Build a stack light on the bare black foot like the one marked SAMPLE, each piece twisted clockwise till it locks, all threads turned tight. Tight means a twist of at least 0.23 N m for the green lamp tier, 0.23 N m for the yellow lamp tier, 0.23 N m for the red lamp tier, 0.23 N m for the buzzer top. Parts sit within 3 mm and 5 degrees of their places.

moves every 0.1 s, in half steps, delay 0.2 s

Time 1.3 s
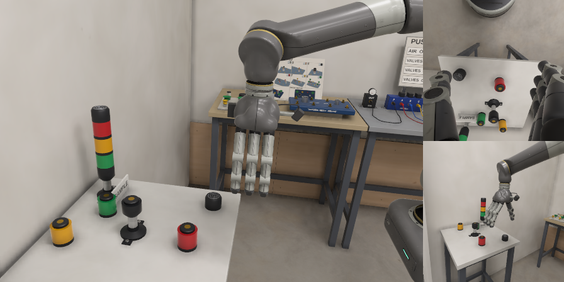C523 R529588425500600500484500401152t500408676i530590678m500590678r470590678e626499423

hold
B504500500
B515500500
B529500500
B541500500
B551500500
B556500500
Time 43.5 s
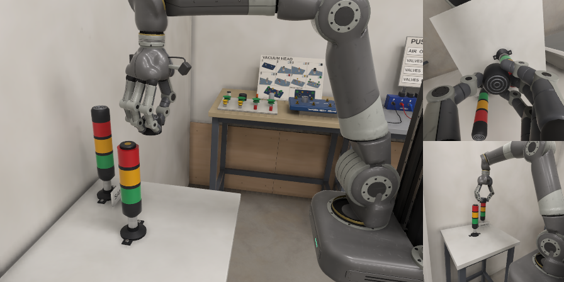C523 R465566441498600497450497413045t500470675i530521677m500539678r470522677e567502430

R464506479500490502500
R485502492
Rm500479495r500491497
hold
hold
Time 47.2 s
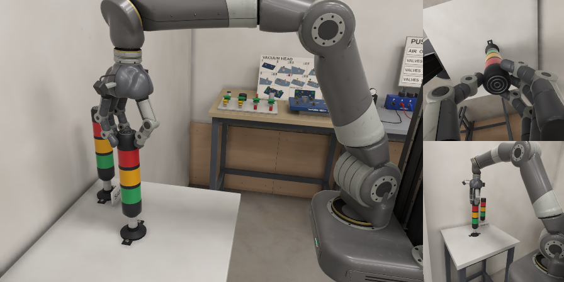C523 R455574432496600501411495544045t500471674i530520677m500539678r470522677e556506421

Rt500498500i500502500m500502500r500502500
R500500500t500497500i500504500m500503500r500503500
Rt500496500i500505500m500504500r500504500
R500498500t500487501i500518501m500511500r500517501
R500494500t500479501i500531501m500518500r500528501
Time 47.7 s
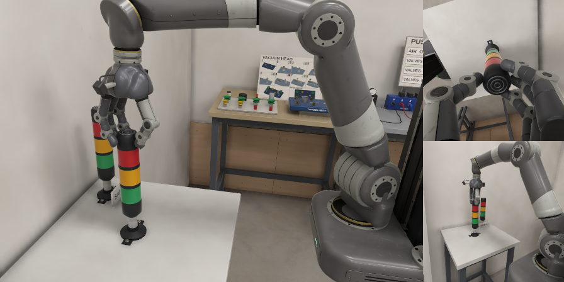C523 R455574432496600501411496545050t500468675i530522676m500542678r470524677e556507421

R500482500t500477501i500529501m500520500r500528501
R500466500m500512500
R500444500m500503500r500508500
R500424500m500496500
R500412500500500498500t500498500m500494500
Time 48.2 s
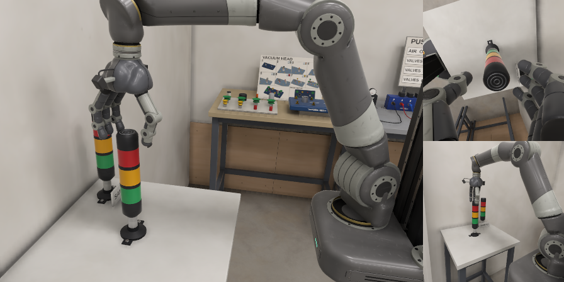C523 R455570432496600501411496546094t500445676i530554678m500563678r470555678e556507421

R500412500
R500430500
R500452500
R500476500
hold
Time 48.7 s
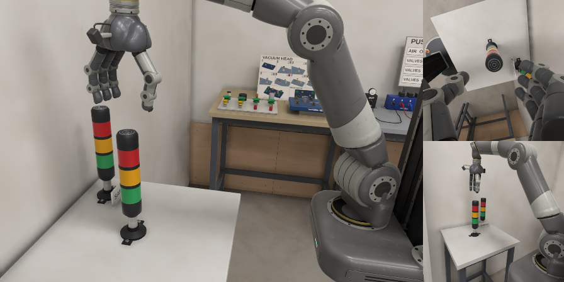C523 R455548432496600501411496546093t500441676i530557678m500558678r470557678e552509422

hold
hold
hold
hold
hold
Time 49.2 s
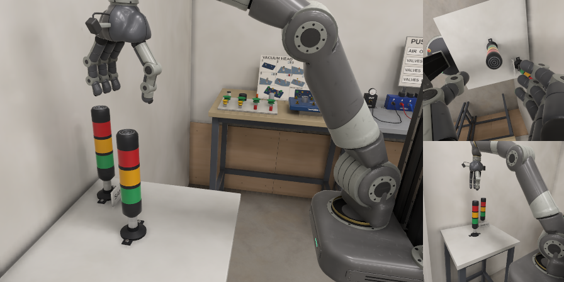C523 R455545432496600501411496546093t500441676i530557678m500558678r470557678e550510422

hold
hold
hold
hold
hold
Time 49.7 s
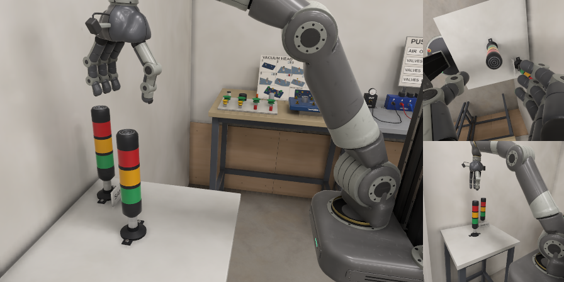C523 R455545432496600501411496546093t500441676i530557678m500558678r470557678e550510422

done
